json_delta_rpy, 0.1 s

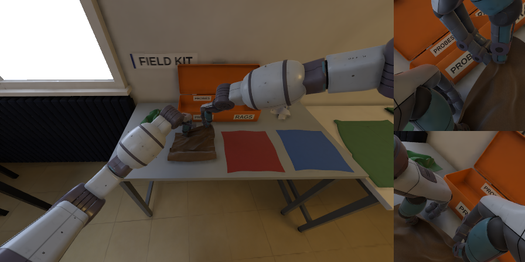R 780 -57 914, -7 -1 -100, 94 35 -7, 0, tips 23 55 151, 30 71 154, 6 67 153. L 797 60 844, 7 -1 -100, -97 22 -8, 28, tips 21 -34 153, 30 -82 155, 6 -82 155. Base. Head 0 45. Camera 195 0 1449, 71 0 -71, 0 -100 0

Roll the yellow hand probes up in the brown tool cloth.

{"left": {"position": {"x": 1.2, "y": 1.8, "z": 0.0}, "rotation": {"roll": -0.5, "pitch": -0.5, "yaw": 0.5}, "middle": {"middle_x": 0.0, "middle_y": 1.1, "middle_z": -0.1}}}
